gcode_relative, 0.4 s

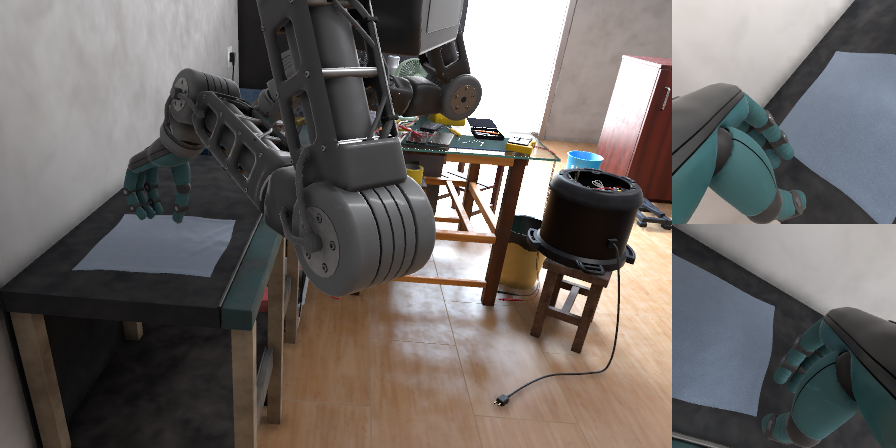R 294 -124 751, 0 -1 -100, 99 12 0, 30, tips 15 24 124, 21 70 125, 4 70 125, -12 71 122. L 296 118 755, 0 -1 -100, -99 11 0, 31, tips 15 -24 124, 21 -70 126, 4 -70 125, -12 -71 122. Base. Camera -204 737 1097, 29 -86 -42, -94 -35 6

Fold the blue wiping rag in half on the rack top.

T1 G91 G1 X0.0 Y0.0 Z0.0 A0.0 B0.0 C0.0 S30.5
T2 G91 G1 X0.0 Y0.0 Z0.0 A0.0 B0.0 C0.0 S31.1
M100 (base) 22.3 -67.7 10.5
